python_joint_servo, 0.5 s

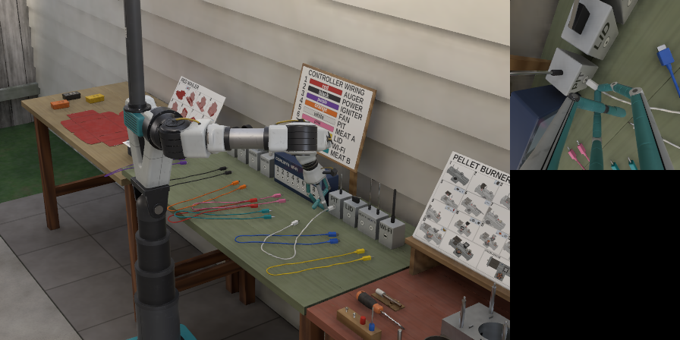R joints 98 44 -117 96 -109 52 57, 626 -180 50, 41 3 -91, -91 -6 -42, 38, tips 0 54 154, 5 10 199, -5 10 199. Torso joints 418. Base. Camera -908 -2318 1330, 46 80 -40, 87 -50 0
arm.servo_j([1.716, 0.765, -2.046, 1.670, -1.896, 0.913, 0.996])
arm.gripper.move(0.038)
arm.move_thumb(0.000, 0.054, 0.154)
arm.move_index(0.005, 0.010, 0.199)
arm.move_middle(-0.005, 0.010, 0.199)
torso.move(0.418)
base.move(0.000, 0.000, 0.000)

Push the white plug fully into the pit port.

arm.servo_j([1.707, 0.762, -2.042, 1.656, -1.903, 0.903, 0.993])
arm.gripper.move(0.048)
arm.move_thumb(0.000, 0.053, 0.155)
arm.move_index(-0.006, -0.019, 0.190)
arm.move_middle(0.006, -0.019, 0.190)
